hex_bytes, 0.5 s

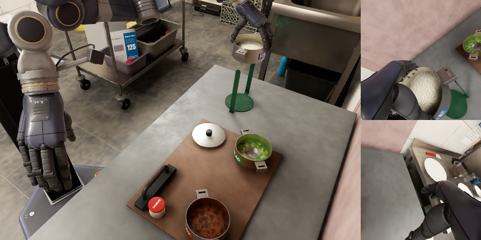R -223 423 328, 0 100 0, 17 0 -99, 96, tips 15 -12 123, 21 106 124, 4 106 125, -13 107 122, -28 104 102. L 236 468 863, 0 100 0, -84 0 55, 96, tips 14 14 122, 21 -112 120, 4 -112 123, -13 -109 121, -28 -101 104. Base. Camera 738, 0 70 72, 100 1 0

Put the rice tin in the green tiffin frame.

7FC8038008008008000008008008008008008008008008008008008008008008007F580D88B80080080000D800800800800800800800800800800800800800800800800800800
